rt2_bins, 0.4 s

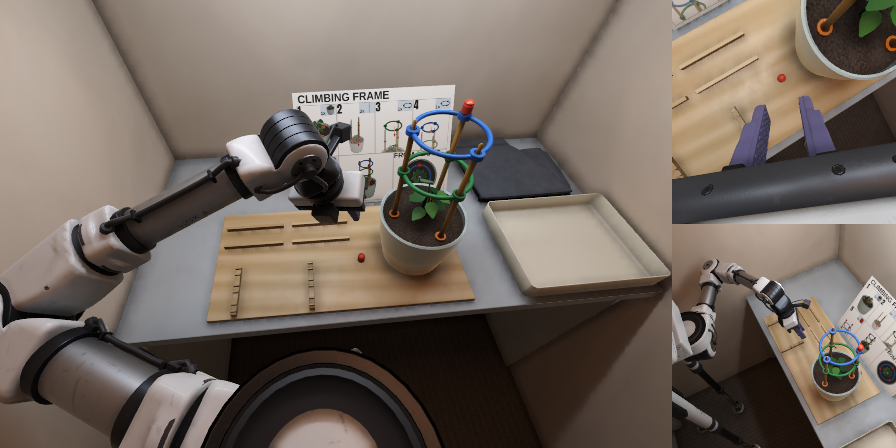R 606 -59 1036, 29 -32 -90, -32 -92 22, 30. Camera 245 -7 1462, 62 -6 -78, -10 -100 0

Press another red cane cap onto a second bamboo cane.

0 134 117 55 149 106 87 186
